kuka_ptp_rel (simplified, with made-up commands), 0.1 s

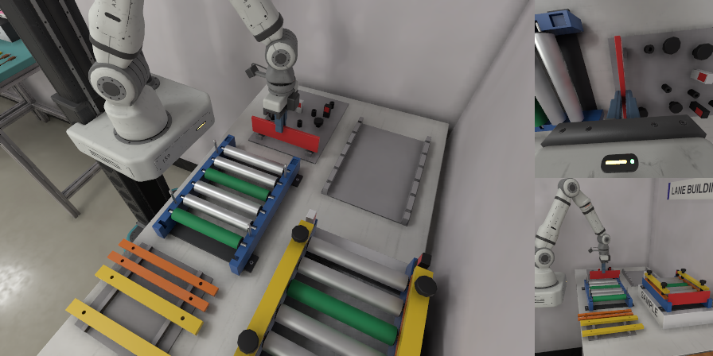R joints -27 20 128 0 32 24, 417 179 937, 0 0 -100, -5 100 0, 7. Torso joints 522. Base. Camera 726 -386 1501, -34 53 -78, 86 51 -3

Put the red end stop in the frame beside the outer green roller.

PTP_REL {A1 0.82, A2 -2.80, A3 -0.58, A4 0.01, A5 3.36, A6 -0.82}
GRIP(0.0)
